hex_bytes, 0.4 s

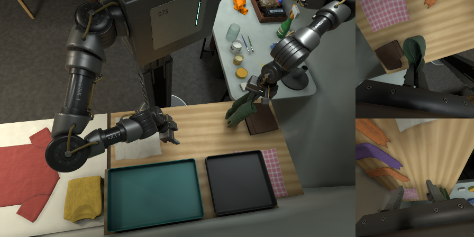R 34 840 261, 48 87 -7, -9 13 99, 59. L 368 726 404, 0 100 0, -91 0 42, 6. Base. Camera 1831, 4 92 38, 100 -5 0

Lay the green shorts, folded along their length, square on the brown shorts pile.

80080080080080080076575A6BD7F57F8804539F27800800800
